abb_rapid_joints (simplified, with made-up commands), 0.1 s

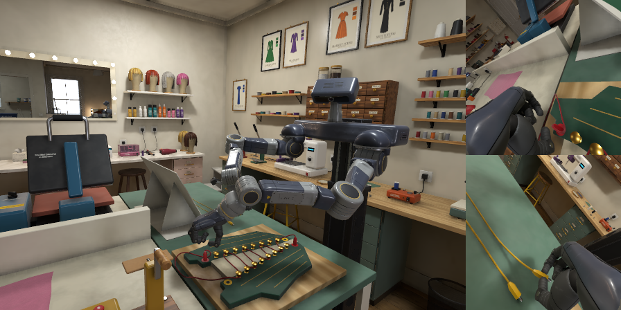R joints 19 91 -108 72 112 -106 -158, 430 -153 916, -1 3 -100, -88 -48 -1, 0, tips 17 37 106, 19 57 108, 7 43 65, -10 41 58, -21 40 52. L joints 14 76 -61 39 76 -57 -27, 724 88 964, 7 -6 -100, -74 66 -9, 11, tips 17 -28 106, 17 -65 108, 7 -43 74, -10 -41 66, -22 -40 59. Torso joints 587. Base. Camera 1050 762 1380, -52 -84 -17, -85 53 3
T_ROB_R: MoveAbsJ [19.2,90.8,-108.4,72.0,111.5,-106.1,-157.9], v10, fine, tool0;
T_ROB_R: g_MoveTo 0.0;
T_ROB_R: Set_thumb [17.2,36.8,105.6];
T_ROB_R: Set_index [18.9,56.6,107.9];
T_ROB_R: Set_middle [6.8,43.4,64.8];
T_ROB_R: Set_ring [-9.5,40.7,58.0];
T_ROB_R: Set_little [-21.2,40.5,52.3];
T_ROB_L: MoveAbsJ [14.4,75.7,-61.4,38.6,76.4,-56.6,-27.3], v10, fine, tool0;
T_ROB_L: g_MoveTo 10.8;
T_ROB_L: Set_thumb [17.2,-28.5,106.3];
T_ROB_L: Set_index [17.4,-65.1,107.9];
T_ROB_L: Set_middle [6.6,-43.3,73.7];
T_ROB_L: Set_ring [-9.9,-40.6,65.7];
T_ROB_L: Set_little [-21.9,-39.7,58.8];
Set_torso [586.6];
Set_base [0.0,0.0,0.0];

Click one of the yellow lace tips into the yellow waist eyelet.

T_ROB_R: MoveAbsJ [22.1,91.1,-103.1,69.9,119.1,-107.5,-147.6], v300, fine, tool0;
T_ROB_R: Set_thumb [20.2,57.8,92.6];
T_ROB_R: Set_index [22.9,36.6,92.9];
T_ROB_R: Set_middle [6.8,44.4,62.8];
T_ROB_R: Set_ring [-10.5,41.7,56.0];
T_ROB_R: Set_little [-21.2,41.5,51.3];
T_ROB_L: MoveAbsJ [18.6,76.3,-62.2,49.8,73.6,-60.1,-21.2], v500, fine, tool0;
T_ROB_L: Set_thumb [17.2,-28.4,106.0];
T_ROB_L: Set_index [17.3,-65.0,107.8];
T_ROB_L: Set_middle [6.6,-43.3,73.8];
T_ROB_L: Set_ring [-9.9,-40.6,65.8];
T_ROB_L: Set_little [-20.9,-38.7,59.8];
Set_base [-0.1,0.0,0.0];
